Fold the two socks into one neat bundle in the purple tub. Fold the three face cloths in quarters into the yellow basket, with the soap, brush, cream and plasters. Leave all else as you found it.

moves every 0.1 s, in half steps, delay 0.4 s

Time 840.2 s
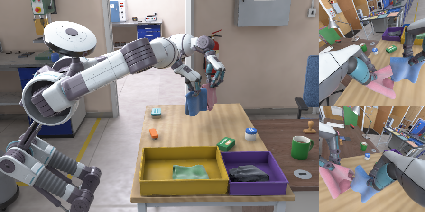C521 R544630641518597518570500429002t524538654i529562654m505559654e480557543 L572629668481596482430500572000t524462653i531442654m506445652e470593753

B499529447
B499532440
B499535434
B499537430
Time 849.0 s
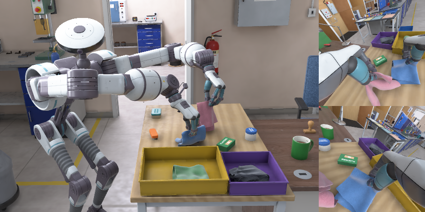C521 R537662581512599503555496417001t523538654i529562654m505559654e427580531 L564639623481596480428500569000t522461653i531442654m506444652e522600762

R508530488e512508508 L504502509501492498500
R506522492496500500500 L503502508501494498500
R502512496497500501500
L500498500
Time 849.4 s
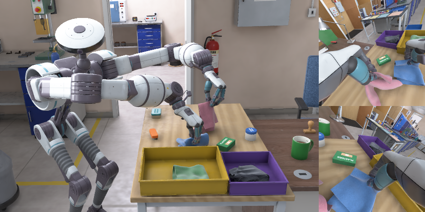C521 R540669577511599499555493417001t523539654i529562654m505559654e430584532 L565640625484597481423500564000t522461653i531442654m506444652e521600762

hold
R500500500
hold
hold
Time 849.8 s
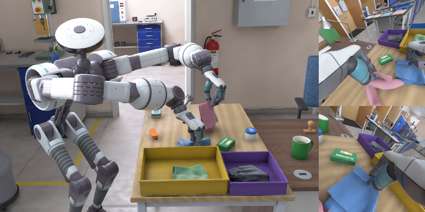C521 R540671576511599497555492417001t523539654i529562654m505559654e431585533 L566640626485597481422500562000t522461653i531442654m506444652e521601763

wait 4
L502502501500498500500
R501500498502500501500t501526491i500488494m501499497 L506506501500496500500
R502500496t500507497i501509501m501511499 L510508503502494501500
R503500495504500502500t499491499i500522501m500526501 L514510503503492499500
R503500495504500505500t498487500i499526501m500522501 L517514502504492497500
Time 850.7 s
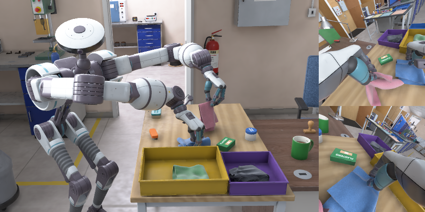C521 R540671576511599497555492417001t523539654i529562654m505559654e431585533 L566640626485597481422500562000t522461653i531442654m506444652e521601763

R503500495504500505500t499485500i499524498m500517500 L519518503504490497500
R505500496505500503500t500493500i500513498m500509500 L520518501504488497500
R505500496505500503500t500499500i500504499 L519516503504488497500
R503500495505500503500i501499500 L518516500504490497500
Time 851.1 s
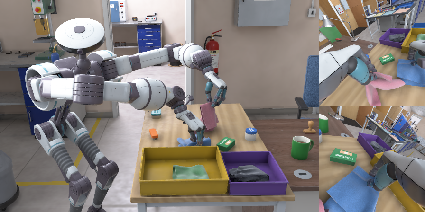C521 R541671575509600499555494417026t522533653i530578656m506581655e431586533 L569643626487597482418500558000t522461653i531442654m506444652e522601762

R502500496504498505500 L518516500504490497500
R502500496505500503500i500499500 L520518501504490497500
R502500496504500502500 L520518501504490497500
R502500496504500502500 L519520503503490499500
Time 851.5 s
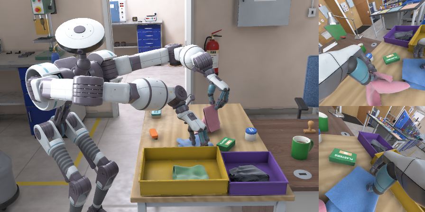C521 R541671575507600503555499417043t521526653i530590655m506589654e430587532 L573646627490598483414500551000t522461653i531442654m506444652e523601761

R504500497504500502500 L520518501503490499500
R505500496505500503500 L518518500504490497500
R502498496 L516518499504490497500
R503496495504500502500m501501500 L516520499504490497500e508496488
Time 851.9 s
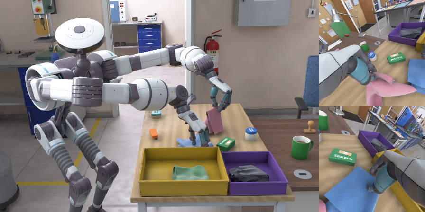C521 R542671574505600505556501417042t521526653i530589655m506589655e430587532 L576649627492598485411500546000t522461653i531442654m506444652e524601758

R502492496 L517520502504490497500e508494488
R502484496 L517522502504490497500
R502478496m500499500 L517524502503492499500
R502470496e498480504 L515524501503492499500
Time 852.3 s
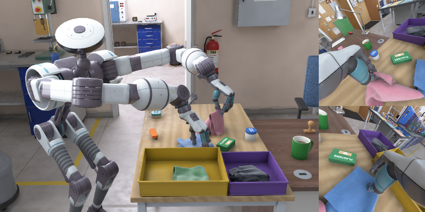C521 R542671574503600507556504417042t521526653i530589655m506589655e430588531 L580654627494599486408500539000t521461653i531442654m506444652e525601756

R501468498m499499500e498480504 L513522500503492499500
R500468500e495478502 L511520501503492499500
R500472500500498500500 L509518500503492499500
R500472500500496500500 L507512499
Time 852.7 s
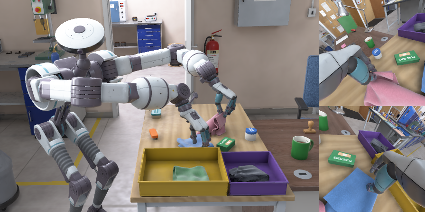C521 R543667573503600508555505417043t521526653i530589655m506590655e429586531 L583658627495599488406500534000t521461653i531442654m506443652e526601754

R497476501500494500500 L505512498501496498500
R496476503499492497500 L504510500
R496476503499492497500 L504510500
R494476504499492497500 L504510500502498501500
